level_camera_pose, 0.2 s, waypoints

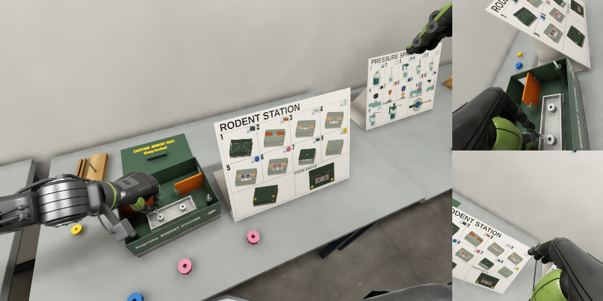R 308 151 287, 0 100 0, -20 0 98, 96, tips 15 -12 123, 21 106 124, 4 106 125, -13 107 122, -28 104 102. L -186 512 259, 4 100 5, -54 6 -84, 0, tips 16 -38 125, 16 -54 126, 6 -44 66, -10 -42 59, -22 -41 54. Base. Camera 627, 0 76 65, 100 0 0
R577538322500600500480500598096t500500500i500500500m500500500r500500500l500500500 L454628315504600505446506416000t500500500i500500500m500500500r500500500l500500500 B500500500

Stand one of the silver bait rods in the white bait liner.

Lt501494498i501507498
